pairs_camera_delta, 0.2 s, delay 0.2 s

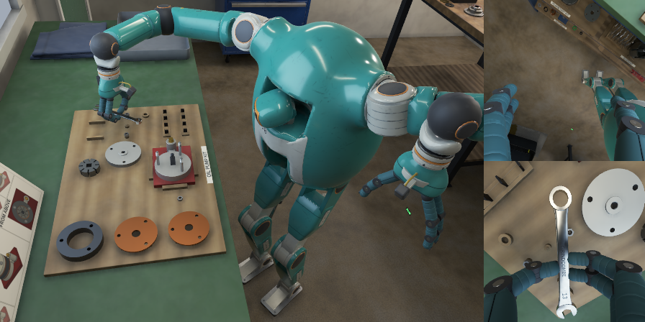R -387 -138 1177, -7 73 68, -39 61 -69, 8, tips 0 -14 128, 12 11 130, -12 11 130. L 299 102 728, -8 72 69, -66 -56 51, 126, tips 0 75 145, 12 -74 147, -12 -74 147. Base. Camera 822, 7 -72 -69

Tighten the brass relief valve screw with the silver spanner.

R: position x=-41 y=+6 z=+4 rotation rx=-2.1 ry=+20.9 rz=+20.5 grip=-8 thumb thumb_x=+0 thumb_y=+10 thumb_z=-5 index index_x=+0 index_y=-6 index_z=-3 middle middle_x=+0 middle_y=-8 middle_z=-4 | L: position x=+0 y=+0 z=+0 | base forward=+0 left=+0 turn_left=+0.0
